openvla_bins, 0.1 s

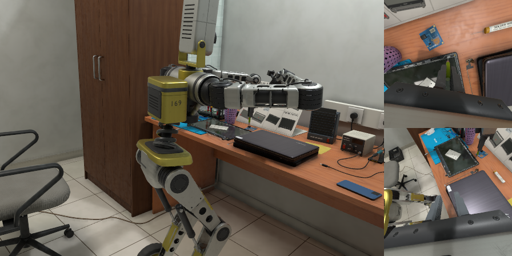R 310 -108 1515, -38 48 79, 87 -11 48, 30. L 340 -76 1897, -6 95 30, 25 31 -92, 10. Base. Camera 1320, 4 -96 -29

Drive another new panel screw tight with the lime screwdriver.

128 128 128 128 128 128 69 128 128 128 128 128 128 0 128 128 128
